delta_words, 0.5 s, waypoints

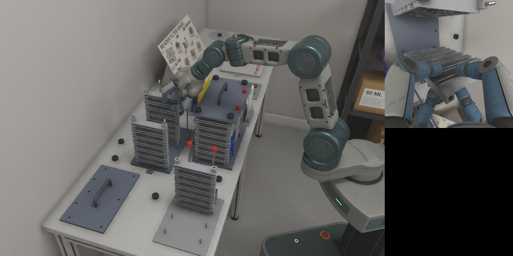R -69 710 1075, -57 80 20, -31 -43 84, 35, tips 0 -28 156, 27 0 156, 0 27 157, -27 0 156. Base. Camera 951, 0 62 79, 100 -1 0

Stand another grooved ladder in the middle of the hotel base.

R right 1 down 46 away 1 tipaway 0 close 15t500514494i479500490m500478489r521500490 B500500500
